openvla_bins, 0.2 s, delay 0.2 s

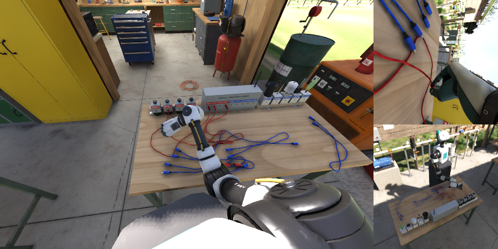R -124 39 741, -54 10 84, -66 57 -49, 2, tips 15 34 124, 16 58 126, 7 44 64, -10 41 57, -21 41 52. Base. Head -22 48. Camera 635, 0 -66 -75

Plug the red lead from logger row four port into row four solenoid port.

137 115 132 127 158 161 0 128 129 127 129 126 127 128 128 128 128 128 128 128 128 128 128 128 128 128 128
